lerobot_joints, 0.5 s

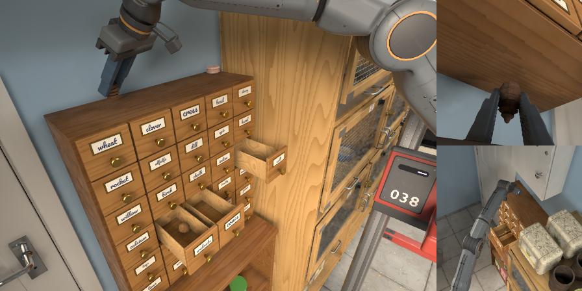R joints 56 35 46 -9 59 11, 464 -732 1429, 24 -61 -75, 91 41 -4, 30. Torso joints 726. Camera 686 -119 1579, -60 -64 -48, -71 70 -6
{"j1.pos": 56.1, "j2.pos": 34.6, "j3.pos": 46.3, "j4.pos": -9.2, "j5.pos": 59.0, "j6.pos": 10.6, "grip.pos": 23, "t1.pos": 726.0}

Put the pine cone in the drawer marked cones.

{"j1.pos": 52.8, "j2.pos": 20.6, "j3.pos": 63.8, "j4.pos": -10.8, "j5.pos": 60.4, "j6.pos": 0.9, "grip.pos": 0, "t1.pos": 726.1}
